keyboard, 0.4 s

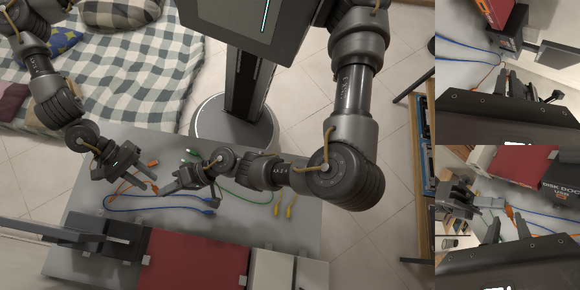R -198 740 164, 66 62 -42, -73 39 -56, 32. L -153 752 135, -86 42 -30, -40 -91 -14, 8. Base. Camera 885, 0 94 35, 100 0 0

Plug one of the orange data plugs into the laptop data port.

R> d11 f16 s11 k3 q6 l2 L> x8
